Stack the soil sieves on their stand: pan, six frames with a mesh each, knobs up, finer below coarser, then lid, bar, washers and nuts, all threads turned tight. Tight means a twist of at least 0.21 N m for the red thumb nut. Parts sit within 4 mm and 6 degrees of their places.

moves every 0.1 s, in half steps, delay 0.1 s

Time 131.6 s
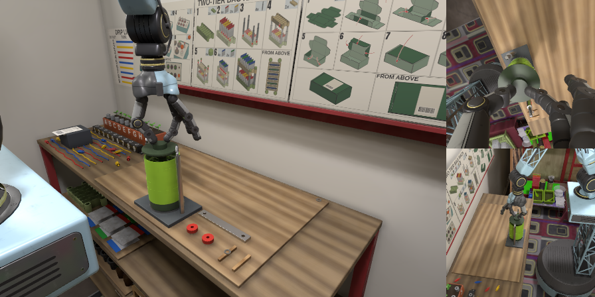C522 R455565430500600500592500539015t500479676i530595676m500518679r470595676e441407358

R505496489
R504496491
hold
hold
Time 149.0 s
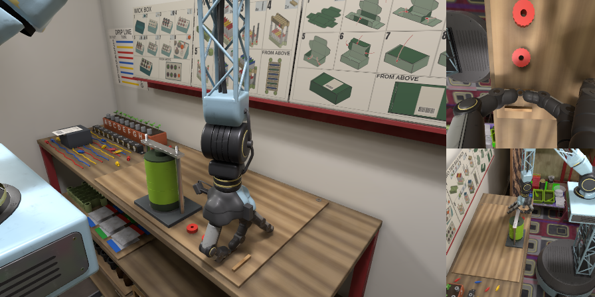C522 R500619379500600500569500572008t500482658i530621661m500514660r470622660e491436370

R500498500t500503499i500495504m500495498r500493505
R500484500i500496503r500493505
R498462503r500492506
R491440509i500499500r500492505
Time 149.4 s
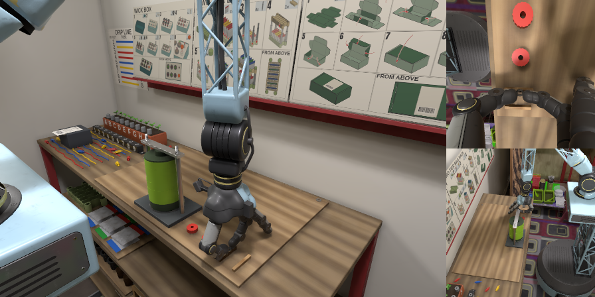C522 R500617379500600500569500572008t500482658i530611668m500514660r470614665e491435369

R485424519r500492505
R475416529
R467416540i500504497r500495503
R462418547499500502500
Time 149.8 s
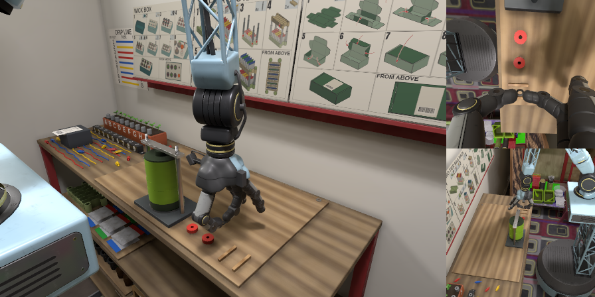C522 R496600384501600501569499572008t500482658i530606672m500514660r470606671e481422358

R460420550r500496502
R459422552
R455426557r500497501
R453432560e449470469
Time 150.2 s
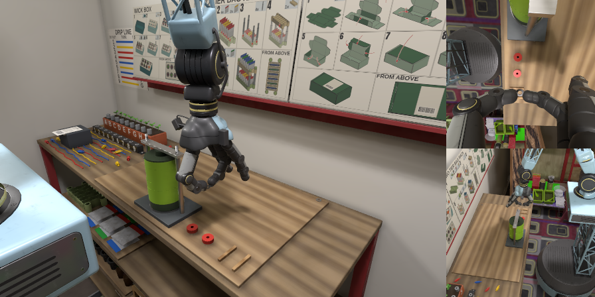C522 R487582395501600500569499572008t500482658i530606672m500514660r470601673e467411349

R448438561e453476477
R445442564
R440450568
R440460568
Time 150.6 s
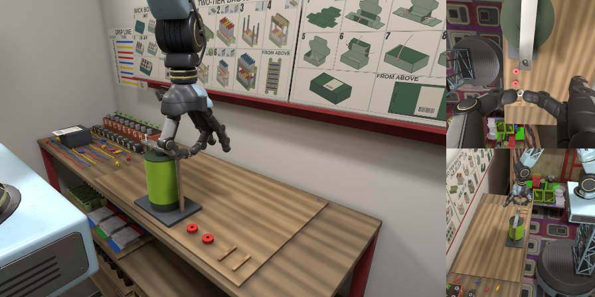C522 R474567410501600500569500572008t500482658i530606672m500514660r470599674e453405345

R437470569
R434478571
R428488572
R427496573
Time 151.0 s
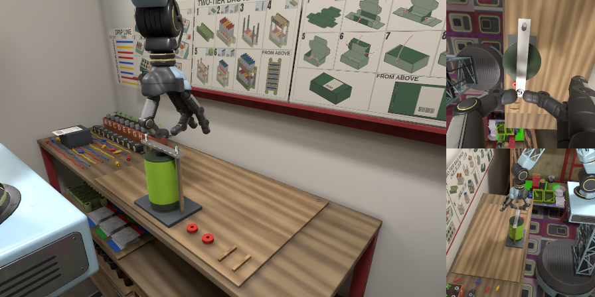C522 R461561423500600500569500572008t500482658i530606672m500514660r470600674e449405349

R429502570
R434506566
R444506556
R457506541
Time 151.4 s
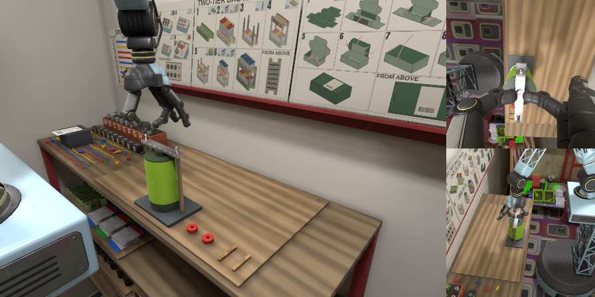C522 R446561438500600499569500572008t500482658i530606672m500514660r470599674e446408358

R474504523
hold
Re506500495
hold
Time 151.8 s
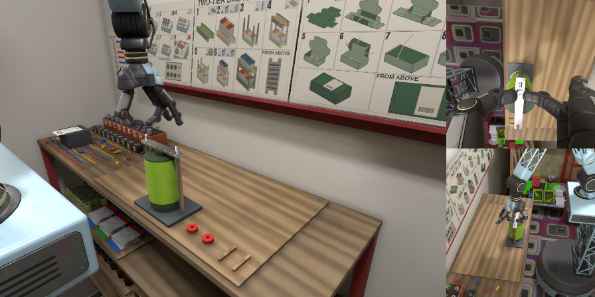C522 R442562443500600500569500572008t500482658i530606672m500514660r470599674e445410363

R500502500
hold
R502506501
R504514501
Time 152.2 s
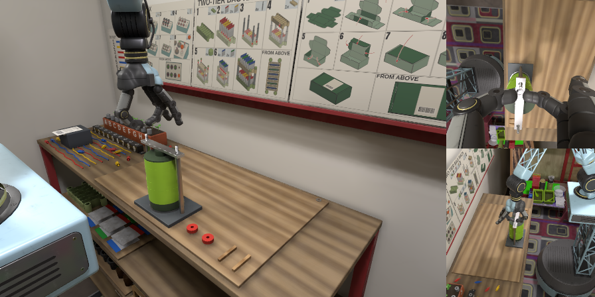C522 R442562443500600500569500572008t500482658i530606672m500514660r470600674e446410363

R503518500
R500520500
R500516500
R500512500
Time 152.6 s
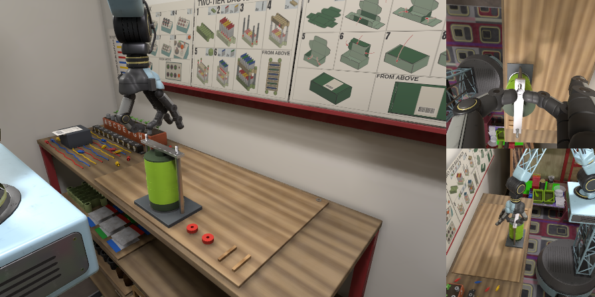C522 R442565443500600500569500572008t500482658i530606672m500514660r470599674e447411365

R500508500
hold
hold
hold
R500502497
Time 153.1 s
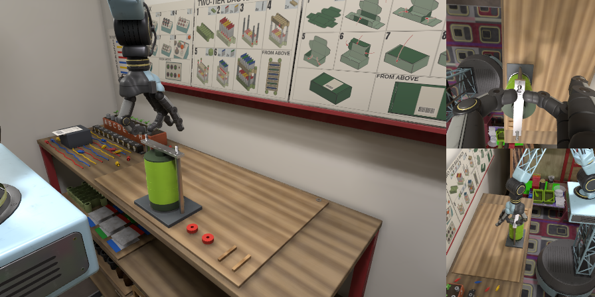C522 R442566443500600500569500572008t500482658i530606672m500514660r470599674e447412366

R500504497
R500506500
R500506500
hold
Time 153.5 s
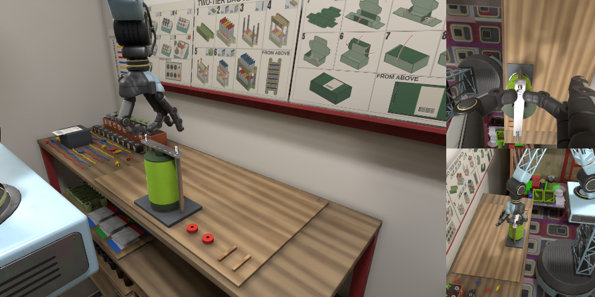C522 R442567443500600500569500572008t500482658i530606672m500514660r470599674e447412366

hold
R500502500
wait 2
R500504500
R502508501
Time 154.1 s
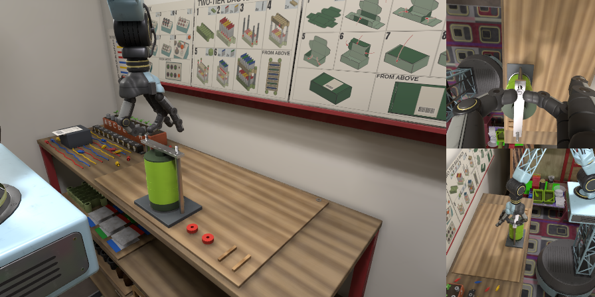C522 R442567443500600500569500572008t500482658i530606672m500514660r470599674e447412366

R502514501
R501518498
R501520498
R500518500
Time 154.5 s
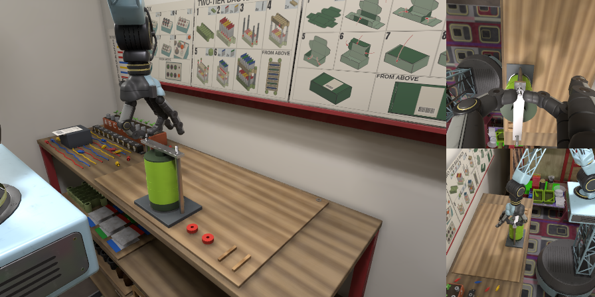C522 R442570443500600500569500572008t500482658i530606672m500514660r470599674e448413368

R500512500
hold
hold
R500502500i500504497m500497498
R500504500t500501499i500502499m500499499
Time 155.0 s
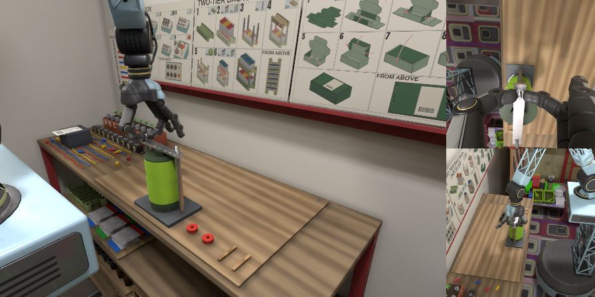C522 R442571443500600500569500572008t500482658i530606672m500514660r470599674e448414370

Rt500499500i500501500m500501500
hold
Rt500498500m500501500
R500498500t500497500i500506496m500504500r500507496
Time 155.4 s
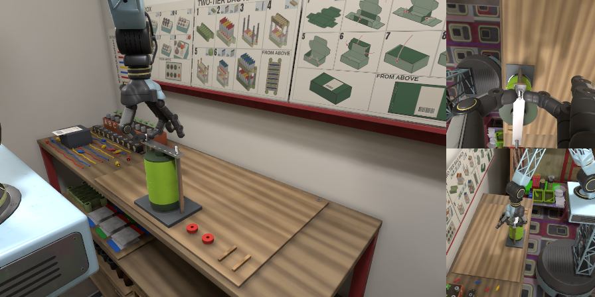C522 R442572443500600500569500572009t500482658i530606672m500514660r470599674e448414370

R500484500t500494500i500512492m500507500r500514491
R504468501t500491500i500512491m500510500r500519488
R526458501503508502500t500490500m500511500r500517489
R554458503505518506500t500488502i500505496m500511500r500511492
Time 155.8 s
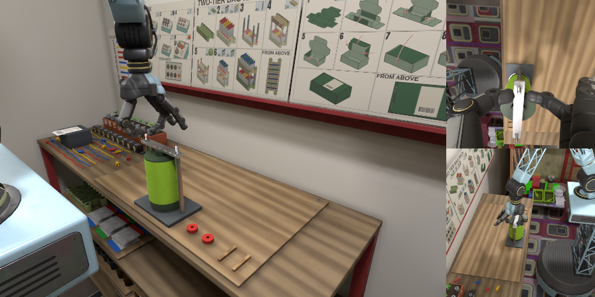C522 R443567443500600501570500572024t500475658i530615665m500522660r470615664e447412367

R580472505508526510500t500488502i500505496m500511501r500506495
R594490505510530510500t500488507i500505496m500512506
R600504504511532508500t500489511i500505495m500512512r500502498
R599510501511534508500t500488515i500505495m500508513
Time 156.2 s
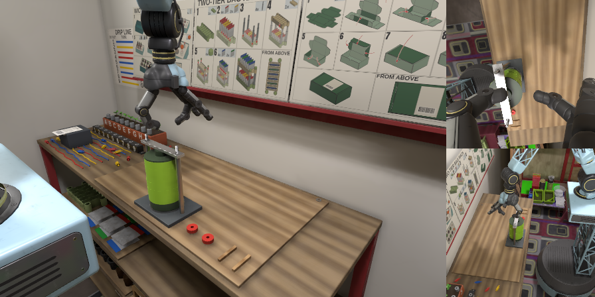C522 R460561444494600508582500557051t500462662i530620661m500536664r470624658e453410360

R600520499510534507500t500488511m500510511
R600530497511534505500t500488507i500503497m500511507
R596540496512534504500t500489502m500512503e555518495
R592546494512534504500t500489500i500503497m500511501e557522496
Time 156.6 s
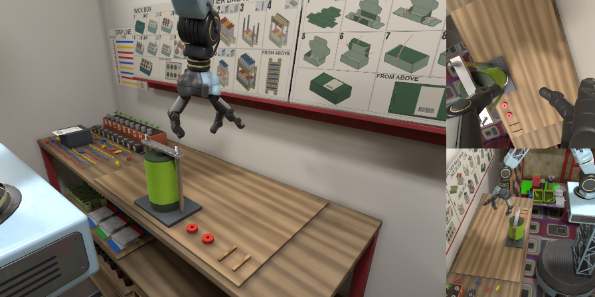C522 R482566444492598517594501534080t500446676i530619662m500550678r470624657e464413358

R592552494510534502500t500489499i500506494m500511500e554526499
R591556493512534501500t500489499m500512500
R588558493512532501500t500489500m500512500
R586560492511532498500t500489500m500511500
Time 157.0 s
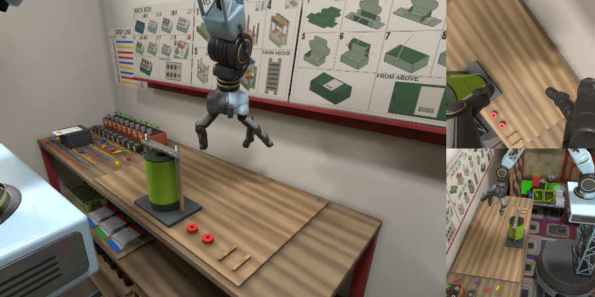C522 R502577443496596526600502509107t500433676i530619662m500564678r470624657e477419358

R585562494511532498500
R583562497511532498500
R587562497511532498500
R586560499512532496500i500503497
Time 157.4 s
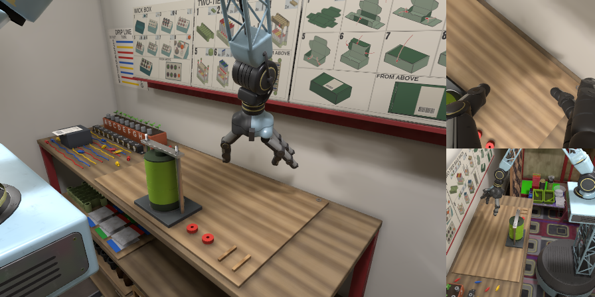C522 R521590442503594534599502485124t500425676i530619662m500573678r470624657e490429360

R588558500512532496500
R587556502511530495500i500506495
R585554504512530494500
R577550505512528494500
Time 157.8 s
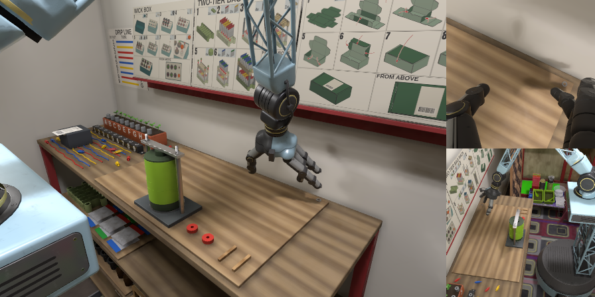C522 R543604443515591540592503460125t500424676i530621660m500573678r470624657e504443362

R563540505509522494500
R545528505505516496500
R522516503502510497500
hold
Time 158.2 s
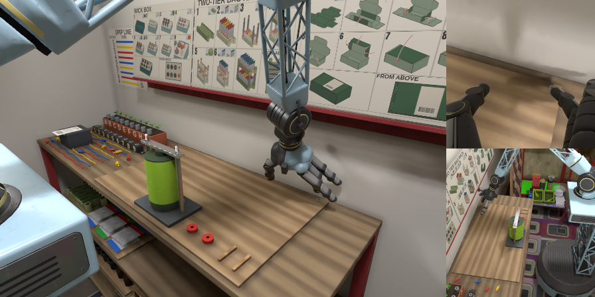C522 R553610444521589541586503449125t500424676i530624657m500573678r470624657e509449363

hold
hold
hold
hold
R500514503
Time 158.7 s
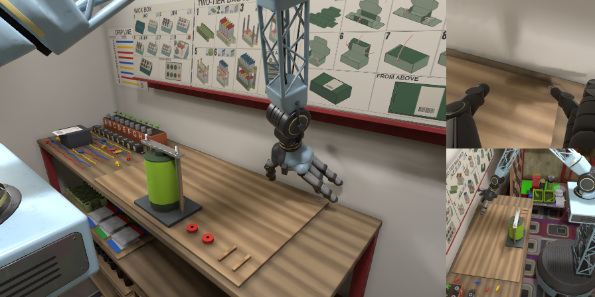C522 R553610444522588541586502448125t500424676i530624657m500573678r470624657e509450364

R502528504
R502534504
R500528503
R500520500
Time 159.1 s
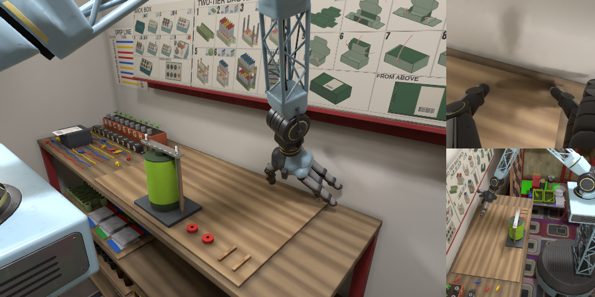C522 R554614444522588541586502448125t500424676i530624657m500573678r470624657e511453365

R498514499
R498508499
R497506498m500501500
R490506490
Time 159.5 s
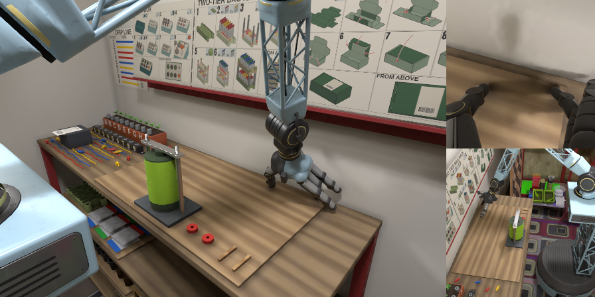C522 R554617444523588541586501449126t500424676i530624657m500573678r470624657e512455366

R482506480
R471506472
R465504466
R461504461m500498501
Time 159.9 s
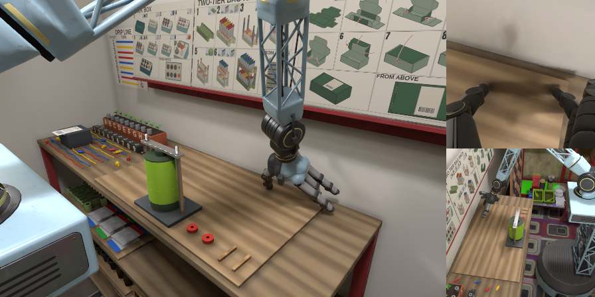C522 R550617441523588541586501449127t500424676i530624657m500575678r470624657e512454364

R460504460
R459506461m500497501
R459506461
R461506461
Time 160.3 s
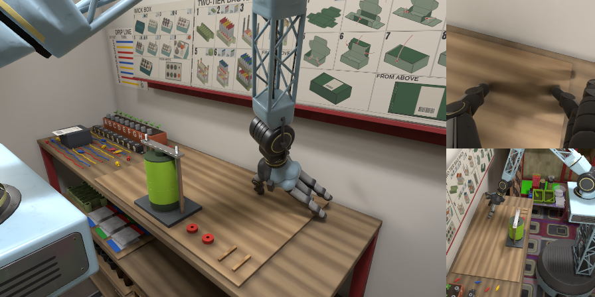C522 R542617433524588541586501449128t500424676i530624657m500575678r470624657e512451360

R462506464m500496501
R467506470
R474504474
R484502484
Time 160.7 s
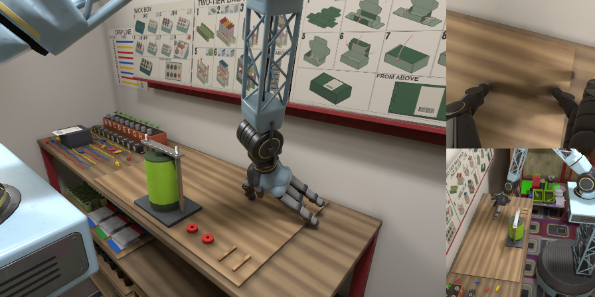C522 R534617425524588541586501449127t500424676i530624657m500575678r470624657e512449356

R495498494
R498488499m500497500
R500480500m500499500
R500484500m500501499
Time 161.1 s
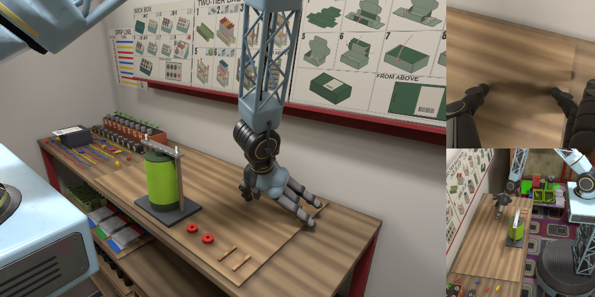C522 R532615424523588541586502449124t500424676i530624657m500572679r470624657e512447354

Rm500503499
hold
hold
R503500500499494502500t500503500m500498500
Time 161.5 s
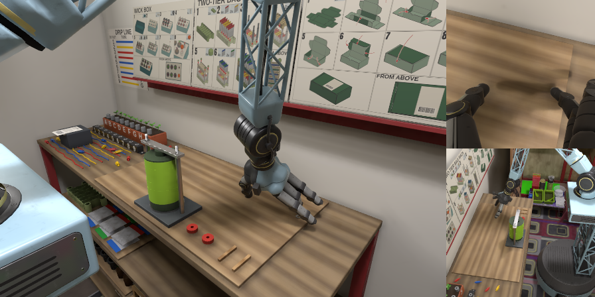C522 R532613424523588541586502448126t500424676i530624657m500573678r470624657e511445353

R507500497498486503500t500506500m500494500
R511498495496478502500t500509500m500491500
R515498493493472503500t500511500m500489500
R516498494490468503500m500489500
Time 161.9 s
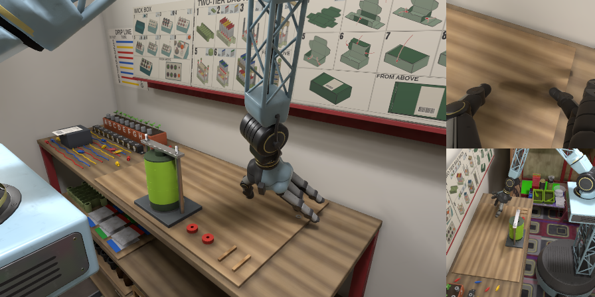C522 R533613423518589541590502457116t500429676i530624657m500568678r470624657e512445350

R516498494490468503500t500506500m500488500
R516498494490468503500t500505500m500488500
R516500494489466502500t500506500m500488500
R518500495487466501500t500508500m500489495
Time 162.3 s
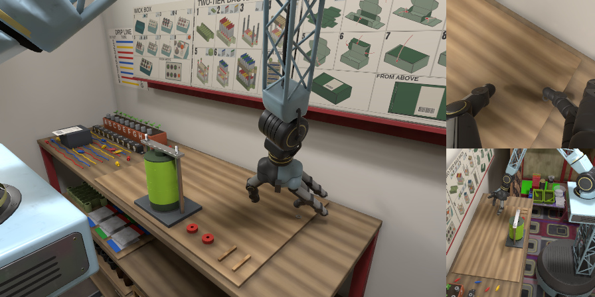C522 R537612422506592538598502480094t500437676i530625657m500554678r470624657e514446346

R518502495487466501500t500509500m500489489
R516502494487468501500t500509500m500489485e508508496
R516504494488468499500t500509499m500490487
R518506495487468498500t500509494m500490492
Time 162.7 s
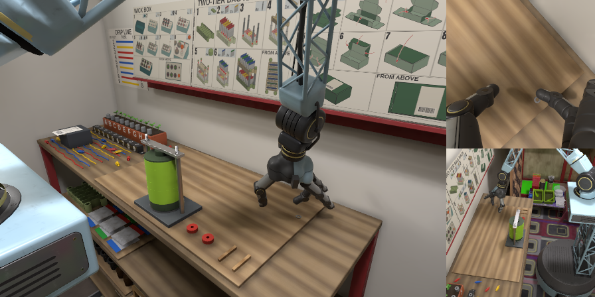C522 R540612421497596529600501505069t500445676i530625657m500538667r470624657e516448345

R517506497487466498500t500511489m500490497
R515506496488466496500t500511485m500490499
R516508494489468495500t500511487m500495500
R515510496489468495500t500510491m500495500
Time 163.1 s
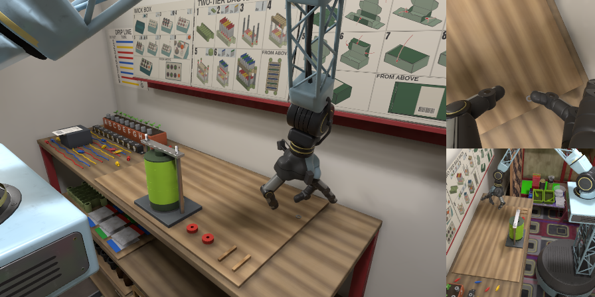C522 R544613419493598519595501530044t500459666i530625657m500526660r470624657e518451347

R515510496487468494500t500507496m500496500
R516512494489468492500t500506499
R515512496489468492500t500505501
R513512495489468492500t500506501
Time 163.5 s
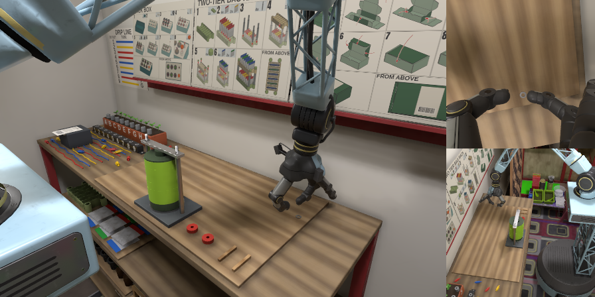C522 R547615418494599510585500553028t500469657i530625657m500521660r470624657e518453352

R512512496490472490500t500505501
R511510495491478491500t500505500
R507508497495482494500t500500499m500498500
R504506498t500502498i500498502m500495498r500496504
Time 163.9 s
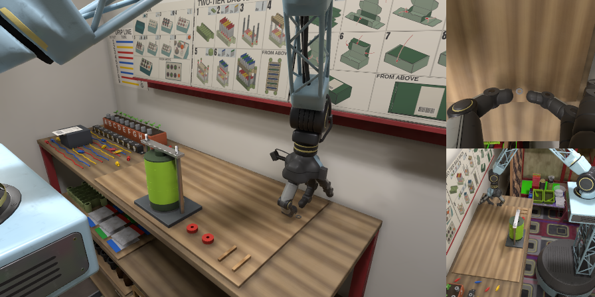C522 R550617417498600501572500569022t500475658i530625657m500520660r470624657e516455357

Rt500502500i500500499m500500501r500501500
R502502501498500499500t500502500i500499500m500499500r500499501
Rt500501501i500502498m500503501r500501499
R499502502i500503497r500502498
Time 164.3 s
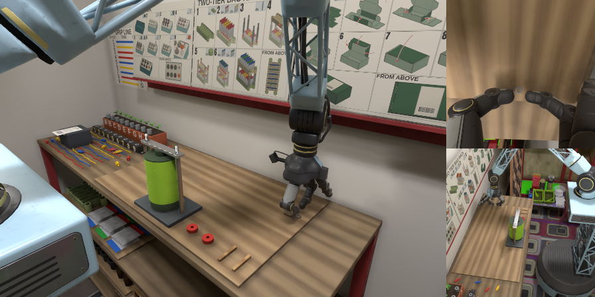C522 R551617416500600500569500572018t500477657i530621660m500518660r470623658e516455358

Ri500503497
Ri500505496
R501506498
R502512494i500505496
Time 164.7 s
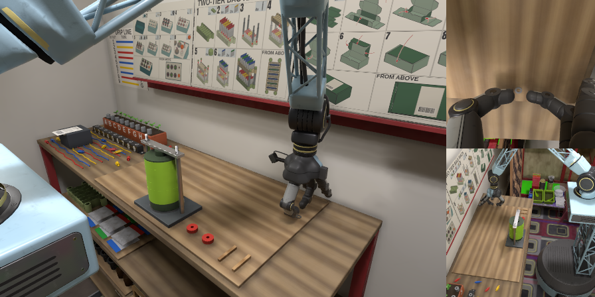C522 R551617417500600500569500572020t500477658i530621661m500520660r470622659e516455359

R502518494i500504496
R501520496i500502498
R500518497
R500512497
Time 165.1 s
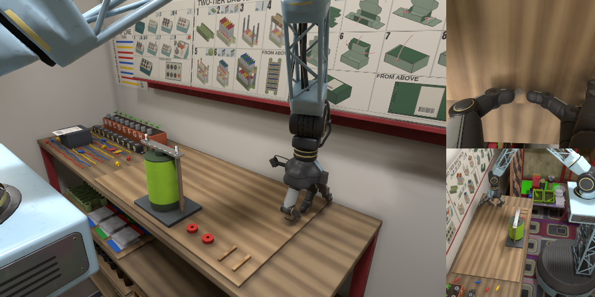C522 R551621415500600500569500572020t500477658i530625657m500521660r470622659e517457359

R501508498
R500504500
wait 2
Rt500503500m500497500
Rt500505500m500495500
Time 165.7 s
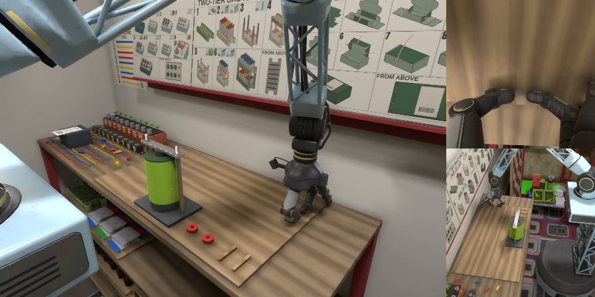C522 R551622415500600500569500572020t500477658i530625657m500520660r470622659e517458360

hold
Rt500504500m500495500
Rt500503500m500495500
Rt500503500
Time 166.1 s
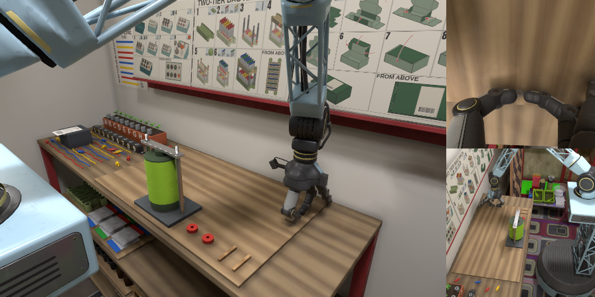C522 R551622415500600500569500572010t500482658i530625657m500515660r470622659e517458360

Rt500499500m500500501
Rt500500499i500498502m500497498r500501499
Rt500502498i500493506m500496497r500497502
Rr500494505
R500496500t500503499i500493506m500495498r500493506
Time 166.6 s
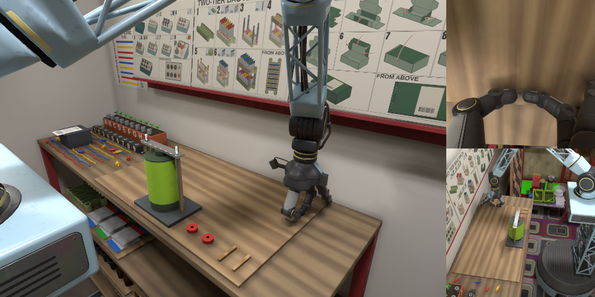C522 R551622415500600500569500572008t500482658i530623659m500514660r470621660e517458360

R498484499i500492506r500494505
R488466499i500492506r500495504
R474448499i500493505e478452480
R453436501i500493504r500498502e466438479
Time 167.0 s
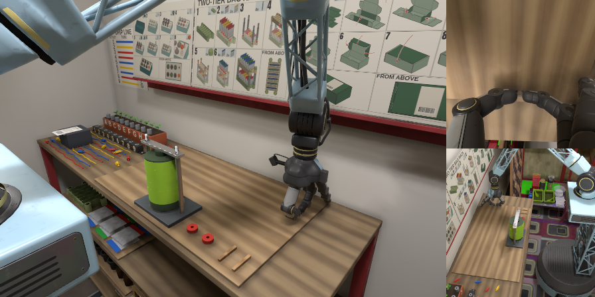C522 R550618415500600500569500572008t500482658i530613666m500513660r470614666e515454359

R434434503e451432486
R422436504i500495503
R417440503i500494503r500498501
R416442502i500494503r500497502
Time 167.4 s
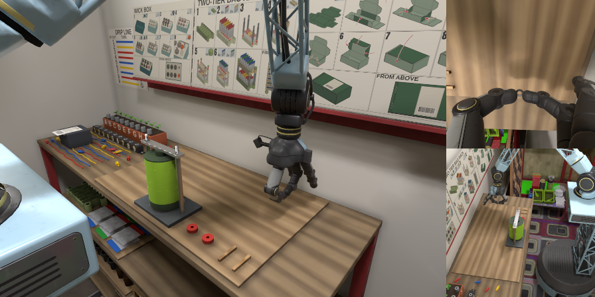C522 R537603416501600500569499572008t500482658i530606670m500513660r470611668e506441356

R413444503
R413446503r500496502
R413448503
R412448504
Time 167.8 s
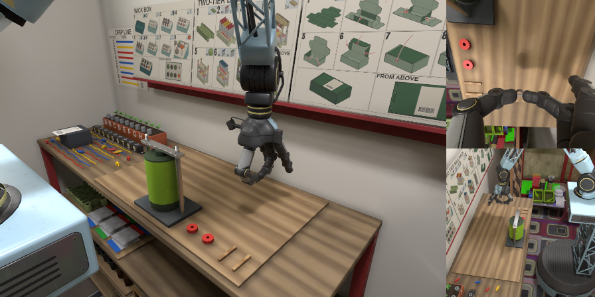C522 R518590416501600500569499572008t500482658i530601673m500513660r470608670e492428355

R410448503r500496502
R410450503
R410450503r500496502
R411450506e441460473
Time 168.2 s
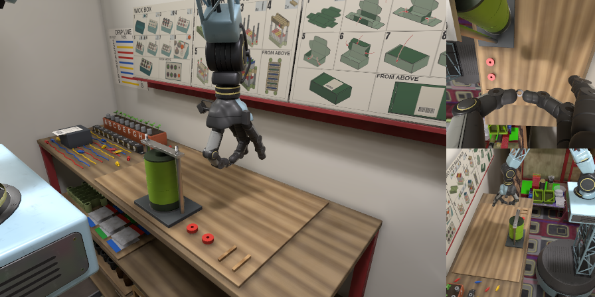C522 R499579416501600500569499572008t500482658i530601673m500513660r470603672e477417352

R409452505
R412456504
R418458506
R433466505
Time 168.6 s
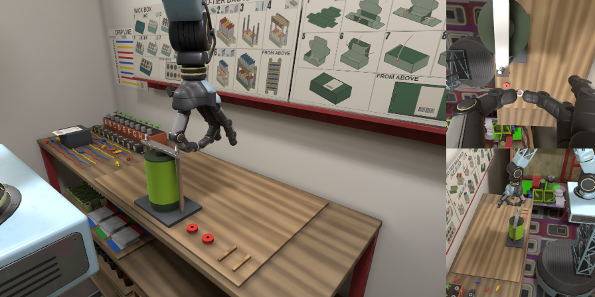C522 R479568417501600500569499572008t500482658i530601673m500513660r470601673e463409347

R452476503
R469488503
R486496502
hold
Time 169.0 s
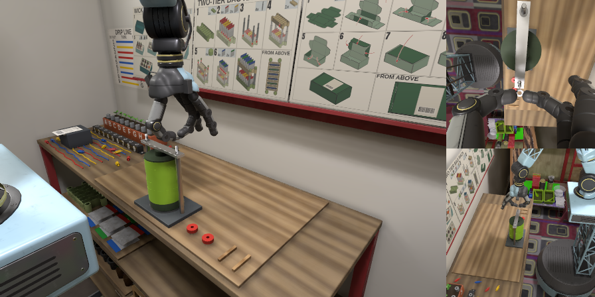C522 R468562418501600500569500572008t500482658i530601673m500513660r470601673e455405344

R503502500502500501500
hold
hold
R502510501
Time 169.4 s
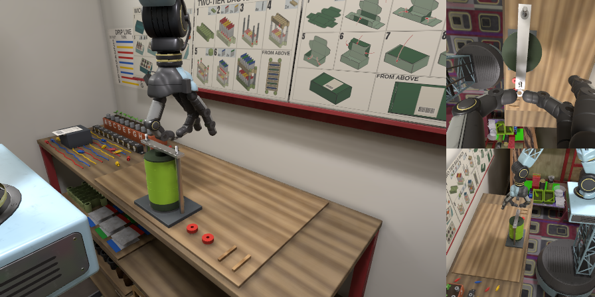C522 R468562418500600500569500572008t500482658i530601673m500513660r470601673e455405344

R503518502
R502520501
R500518500
R500514500
